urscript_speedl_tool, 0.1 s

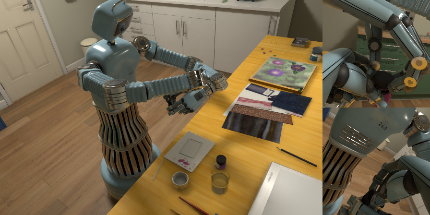R -16 658 897, 0 100 0, -49 0 87, 31, tips 15 68 127, 25 114 127, 6 116 127, -11 109 123, -28 113 106. L -10 694 896, -65 65 39, 58 10 81, 36, tips 16 -61 128, 26 -114 128, 6 -115 127, -9 -65 58, -22 -62 51. Camera 819, -6 61 79, 99 10 0

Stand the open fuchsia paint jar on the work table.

speedl(in_tool([-0.008, -0.004, -0.007, 0.00, -0.01, -1.16]), a=5) # right
rq_move(216) # right
set_thumb([-0.001, -0.044, 0.008]) # right
set_index([0.000, 0.026, 0.001]) # right
set_middle([0.000, 0.000, 0.000]) # right
set_ring([0.000, 0.000, 0.000]) # right
set_little([0.000, 0.000, 0.000]) # right
speedl(in_tool([0.003, -0.001, 0.001, -0.80, 0.13, 0.72]), a=5) # left
rq_move(205) # left
set_thumb([0.000, 0.000, 0.000]) # left
set_index([0.000, 0.000, 0.000]) # left
set_middle([0.000, 0.000, 0.000]) # left
set_ring([0.000, 0.000, 0.000]) # left
set_little([0.000, 0.000, 0.000]) # left
